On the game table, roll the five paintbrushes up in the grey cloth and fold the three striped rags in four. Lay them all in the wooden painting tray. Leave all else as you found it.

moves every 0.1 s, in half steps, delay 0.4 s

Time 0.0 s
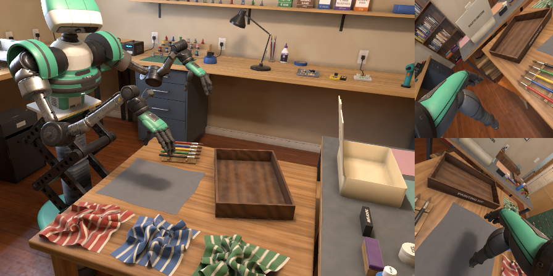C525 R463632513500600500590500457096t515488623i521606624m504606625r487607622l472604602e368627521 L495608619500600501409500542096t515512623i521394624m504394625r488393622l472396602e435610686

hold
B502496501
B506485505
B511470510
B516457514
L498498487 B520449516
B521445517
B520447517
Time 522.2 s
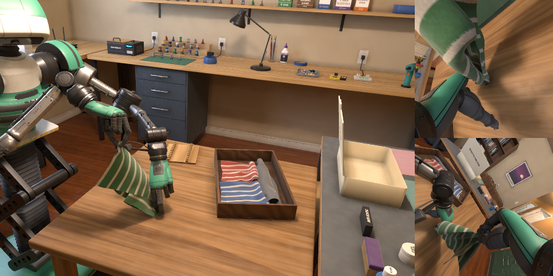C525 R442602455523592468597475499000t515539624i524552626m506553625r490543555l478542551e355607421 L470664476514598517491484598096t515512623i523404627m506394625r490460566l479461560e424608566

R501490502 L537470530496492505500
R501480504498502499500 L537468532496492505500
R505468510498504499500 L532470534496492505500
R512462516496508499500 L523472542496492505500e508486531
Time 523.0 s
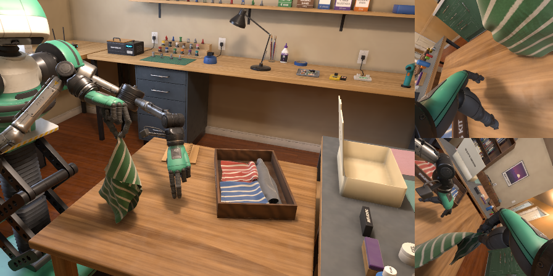C525 R443594456523591466597474495000t515539624i524552626m506553625r490543555l478542551e360604423 L482653486508599514484487598096t515512623i523394624m506394625r490460566l479461560e427603569

R505492506 L504476551498490501500
R505490506500502500500 L504474549497490503500
R506486508498504499500 L504476551497490503500
R509482511498504499500 L504478551497490503500
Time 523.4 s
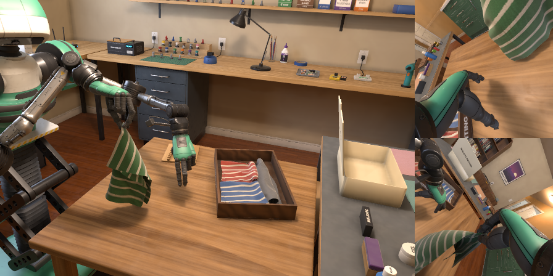C525 R445588459522591464596473492000t515539624i524552626m506553625r490543555l478542551e366600426 L485648496504599512478490597096t515512623i523394624m506394625r490460566l479461560e427602578

R515480519499506498500 L503478553498490501500
R523476528497508497500e529466521 L503480553498492501500
R527480535497508497500e530454519 L501484554498494501500
R527484535499508498500e527452516 L499486554497494503500
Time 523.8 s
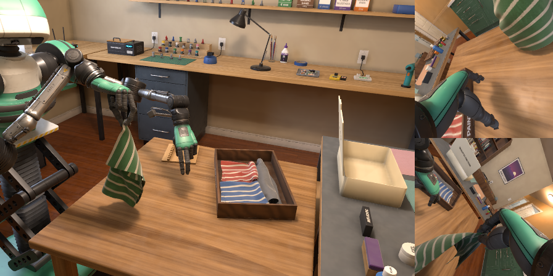C525 R446586460522590463596473490000t515539624i524552626m506553625r490543555l478542551e368598428 L485643506502600510471492595096t515512623i523394624m506394625r490460566l479461560e425601588

R525492530499506498500e521456514 L497488553497494503500
R522494525499504498500e516460511 L496490551498494501500
R519494522499504498500e513464512 L497488547498496501500
R517496522e513470514 L495492544498496501500
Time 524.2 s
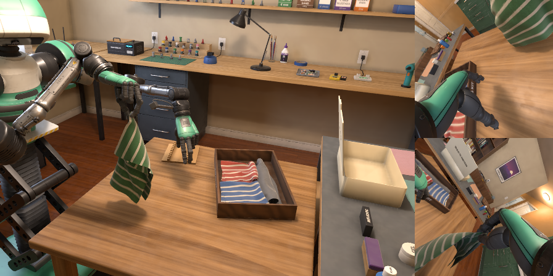C525 R451582466521589460595471486000t515539624i524552626m506553625r490543555l478542551e374591432 L486639518501600507465493593096t515512623i523394624m506394625r490460566l479461560e423600598

R515496519501504498500e511474514 L498492541498496501500
R514496517e511478514 L498494537499496502500
R512496516501502498500e509480513 L497492530
R511496514498502499500e507480510 L498494527499498502500
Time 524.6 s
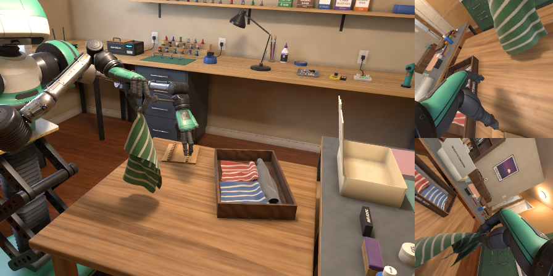C525 R456581471520589458594470482000t515539624i524552626m506553625r490543555l478542551e377583435 L485637528500600505461495592096t515512623i523394624m506394625r490460566l479461560e419597607

R509496511e507480510 L498494522498498499500
R508498509500502500500 L499498518498498499500
R505498506 L500496515
R501498502
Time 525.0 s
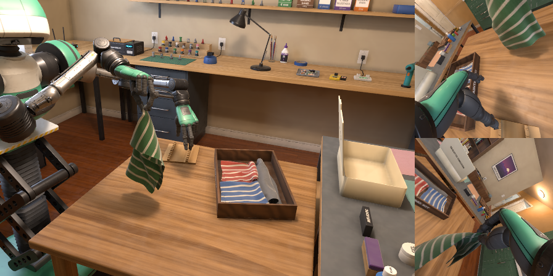C525 R459580475520588458593469480000t515539624i524552626m506553625r490543555l478542551e379578438 L484635536499600504459496591096t515512623i523394624m506394625r490460566l479461560e416595613

hold
L498500499
hold
hold
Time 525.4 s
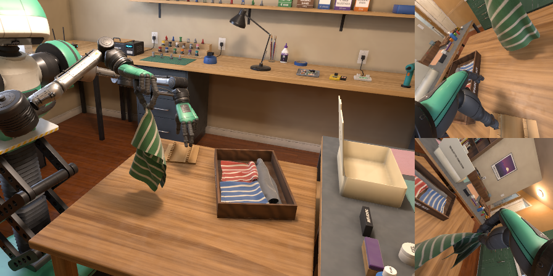C525 R460580477520588457593469479000t515539624i524552626m506553625r490543555l478542551e380576439 L484634540499600503458497591096t515512623i523394624m506394625r490460566l479461560e414594616

hold
hold
hold
hold
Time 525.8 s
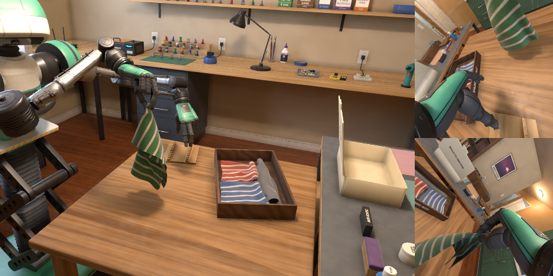C525 R460579477520588457593469479000t515539624i524552626m506553625r490543555l478542551e381575440 L484634540499600503458497591096t515512623i523394624m506394625r490460566l479461560e414594616

hold
hold
hold
hold
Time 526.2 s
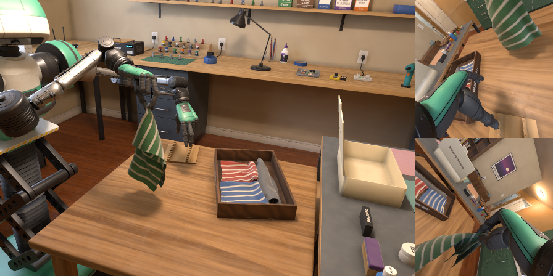C525 R460579477520588457593469479000t515539624i524552626m506553625r490543555l478542551e380576440 L484634540499600503458497591096t515512623i523394624m506394625r490460566l479461560e414594616

hold
hold
hold
hold
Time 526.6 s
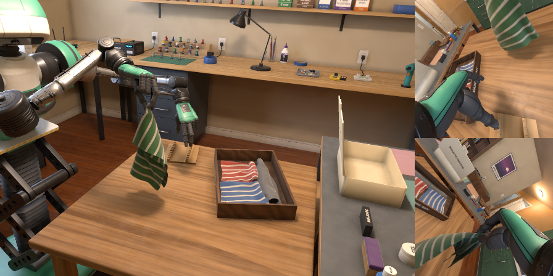C525 R460579477520588457593469479000t515539624i524552626m506553625r490543555l478542551e380576440 L484634540499600503458497591096t515512623i523394624m506394625r490460566l479461560e414594616

hold
hold
hold
hold
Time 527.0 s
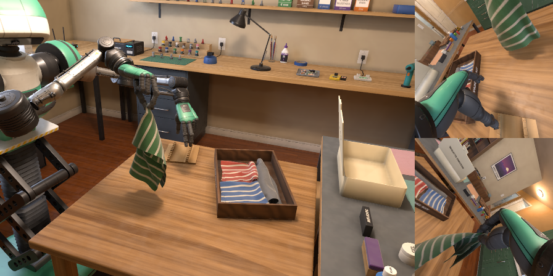C525 R460579477520588457593469479000t515539624i524552626m506553625r490543555l478542551e380576440 L484634540499600503458497591096t515512623i523394624m506394625r490460566l479461560e414594616

hold
hold
hold
hold
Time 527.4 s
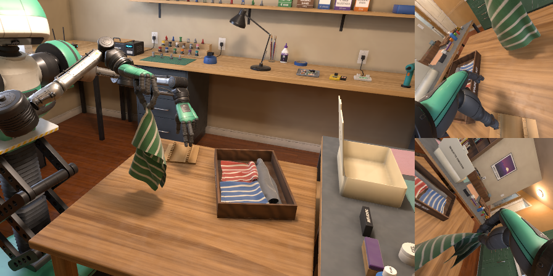C525 R460579477520588457593469479000t515539624i524552626m506553625r490543555l478542551e380576440 L484634540499600503458497591096t515512623i523394624m506394625r490460566l479461560e414594616

hold
hold
hold
hold
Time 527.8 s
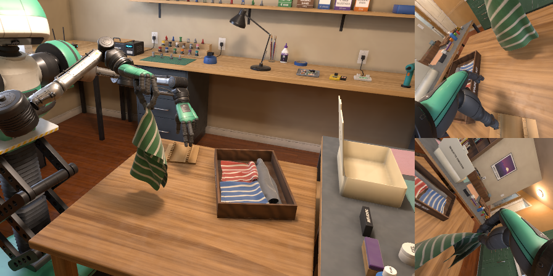C525 R460579477520588457593469479000t515539624i524552626m506553625r490543555l478542551e380576440 L484634540499600503458497591096t515512623i523394624m506394625r490460566l479461560e414594616

hold
hold
hold
hold
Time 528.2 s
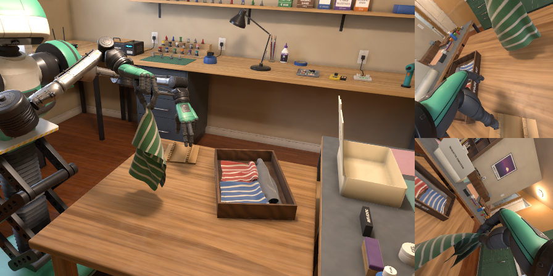C525 R460579477520588457593469479000t515539624i524552626m506553625r490543555l478542551e380576440 L484634540499600503458497591096t515512623i523394624m506394625r490460566l479461560e414594616

hold
hold
hold
hold
R501500498500502500500 L497498495497494503500t500495501i500505501m500506500
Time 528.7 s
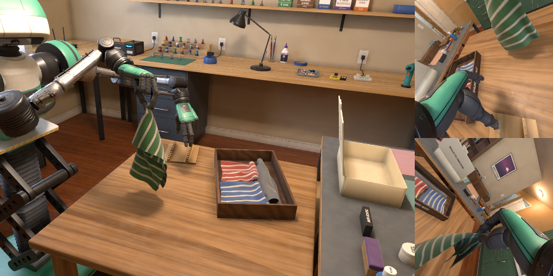C525 R460579477520588457593469479000t515539624i524552626m506553625r490543555l478542551e380576440 L484634540499600503458497591096t515512623i523394624m506394625r490460566l479461560e414594616

R502500494500506500500 L492496491493488508500t500489501i500511501m500512500
R503498490500508500500 L487496486490484512500t500487501i500512500m500513500
R504498487500510500500 L484494483488480513500t500487500i500511500m500513500
R506498487498512499500 L483494480485478516500m500507500
R506500487498512499500 L481494480482476518500t500494500l500500499
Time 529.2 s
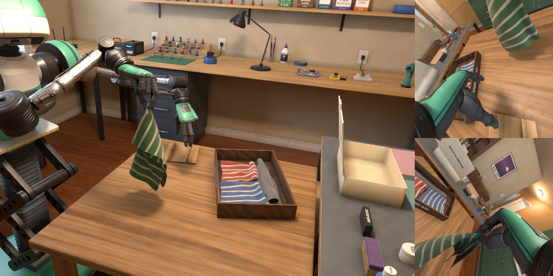C525 R461580477519588457592469478000t515539624i524552626m506553625r490543555l478542551e381576440 L484634540497600502455497589096t515509624i523398625m506397625r490460566l479461560e414594616

R504500485500512500500 L481494478483476516500i500502500m500502500l501500500
R505500483500514500500 L481494478483476516500t500497500i500504500m500504500e492494512
R505498483501514498500 L481496478482476518500t500496500i500501500m500502500
R507500483500514500500 L481496480482474518500t500489500i500504500m500505500r500500498l500500498
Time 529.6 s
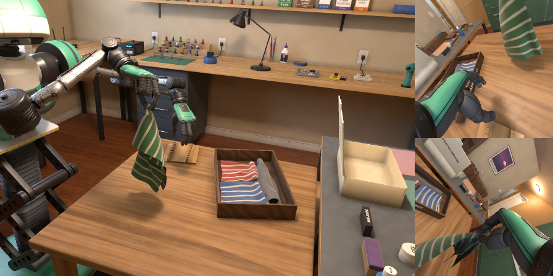C525 R462579474516588455590469471000t515539624i524552626m506553625r490543555l478542551e381575441 L480633535487599491443500582069t515495624i523411625m506411625r490460566l479461560e413594617

R507498483500514500500 L480496477483474516500t500499500i501500500m500501500r500500501l499500500
R506498481500516500500 L480498477483476514500t500502500i500502500r500500501
R506498479500516500500 L478498475482476513500t500505500i500501500r500500501l500500501
R509498478500516500500 L478500475480476513500i500501500
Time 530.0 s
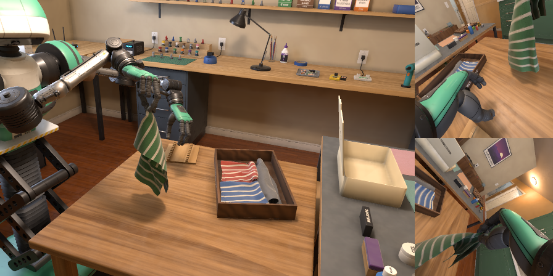C525 R463580471512588454587469462000t515539624i524552626m506553625r490543555l478542551e382574442 L476632530479594475429502570061t515490624i523413626m506414625r490460566l479461560e411594619

R509498476498516499500 L479502473480476513500
R507500475498516499500 L479502473480474511500
R510500474501516498500 L475504472478474510500
R509498476501516498500 L475506470477476508500
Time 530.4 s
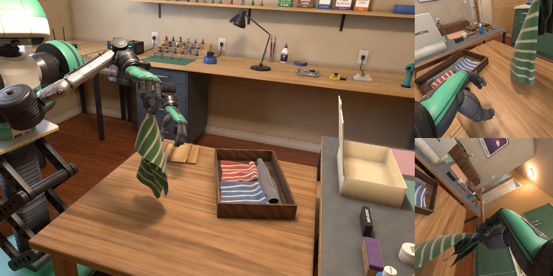C525 R464580467507588454583469454000t515539624i524552626m506553625r490543555l478542551e383573445 L472631525475589461418503558059t515490624i523415625m506415625r490460566l478461559e409594622

R504498485500510500500 L475506470477476508500
L474506467477476508500
L474506467477474508500
R501498498 L475508466477474506500
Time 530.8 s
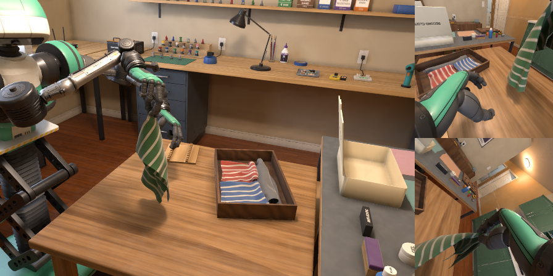C525 R466580461501588453576469443000t515539624i524552626m506553625r490543555l478542551e384572447 L467632518478578442408504539060t515490624i524416625m506415625r490460566l478461560e406593625

R503500490500506500500e499488502 L475508466477476506500
R505500483500512500500e500484506 L475508466477476506500
R509498478500514500500e502476509 L480508463477474506500
R510500474500516500500e501476511 L483510460476474505500
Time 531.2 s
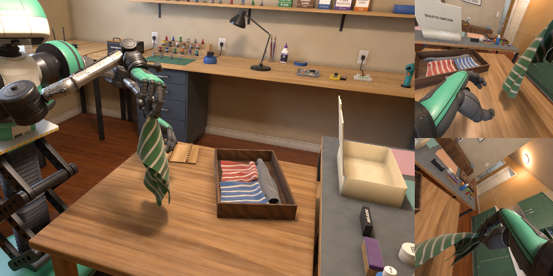C525 R466579460499588453574469441000t515539624i524552626m506553625r490543555l478542551e384571448 L462633510486566426403504522060t515490624i524416625m506415625r490460566l478461560e404597625

R510498472500516500500e500476513 L490512455476474503500
R509498476501514498500e502480513 L495514453479474502500
R506498479501512498500e504486514 L503516453481478501500
R504498485500508500500e501488511 L509516455484482499500
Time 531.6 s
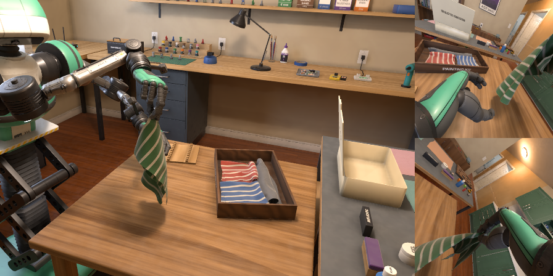C525 R468580456495588453569469435000t515539624i524552626m506553625r490543555l478542551e384568449 L458634502498553415400502504060t515490624i524416625m506415625r490460566l478461560e398611621

R503498490500506500500e502488509 L512512460488486499500
R502500492e503490505 L510512467492490500500
R502500494500504500500e502490507 L509508476494492498500
R501498496e499490504 L508504481494494498500
